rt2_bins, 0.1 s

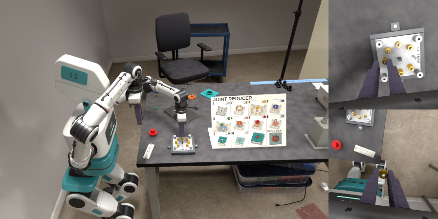R 340 -131 317, 0 1 -100, 0 -100 -1, 20. L 539 53 67, 0 0 -100, 2 -100 0, 18. Base. Camera 522 -1004 990, -6 82 -57, 100 3 -6

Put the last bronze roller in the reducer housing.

0 128 128 128 128 128 128 255 123 144 131 128 128 138 196 128 128 128
